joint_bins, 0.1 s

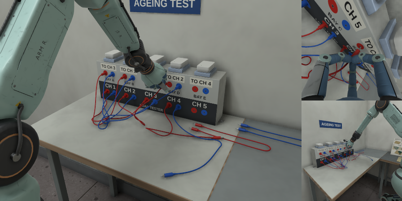R joints -9 23 107 55 -6 10, 618 79 156, 69 4 -72, 39 -86 33, 0, tips 0 -8 133, 6 4 131, -7 7 134. Torso joints 218. Base. Camera -153 -468 546, 71 56 -43, 61 -79 -3

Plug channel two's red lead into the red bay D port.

128 130 127 125 127 131 0 128 128 128 128 128 128 128 128 128 128 128 128 128
